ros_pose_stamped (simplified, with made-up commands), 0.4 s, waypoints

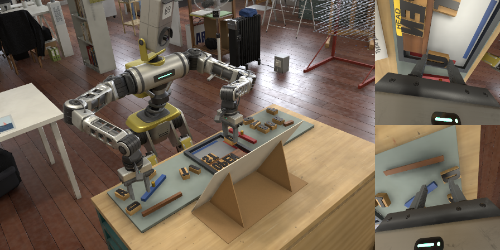R 493 -401 76, 0 1 -100, -5 -100 0, 53. L 467 71 83, -1 0 -100, -100 -1 1, 50. Base. Camera 1405 -774 904, -71 48 -51, 60 79 -10
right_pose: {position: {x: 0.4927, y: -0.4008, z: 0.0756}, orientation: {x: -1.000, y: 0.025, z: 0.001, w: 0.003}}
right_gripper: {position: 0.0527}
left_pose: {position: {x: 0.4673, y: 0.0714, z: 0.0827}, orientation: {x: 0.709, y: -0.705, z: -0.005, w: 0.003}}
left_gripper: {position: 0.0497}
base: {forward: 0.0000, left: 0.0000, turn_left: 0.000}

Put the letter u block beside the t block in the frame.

right_pose: {position: {x: 0.4947, y: -0.4395, z: 0.0755}, orientation: {x: -0.998, y: -0.064, z: 0.001, w: 0.000}}
left_pose: {position: {x: 0.4694, y: -0.0024, z: 0.0748}, orientation: {x: 0.707, y: -0.707, z: -0.002, w: -0.002}}
left_gripper: {position: 0.0418}
base: {forward: 0.0002, left: 0.0000, turn_left: 0.000}
